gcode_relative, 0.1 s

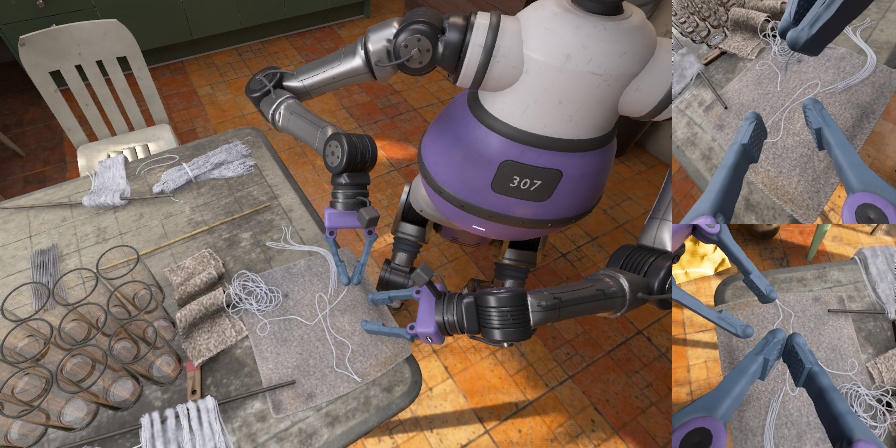R 442 -279 156, 67 22 -71, 31 -95 0, 0. L 475 -225 114, 0 -85 -53, -100 0 0, 37. Camera 757 -228 725, -59 -15 -80, -27 96 2

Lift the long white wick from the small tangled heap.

T1 G91 G1 X0.0 Y0.0 Z0.0 A0.0 B0.0 C0.0 S2.7
T2 G91 G1 X-1.2 Y-9.7 Z-2.7 A-0.9 B0.1 C-1.0 S29.8
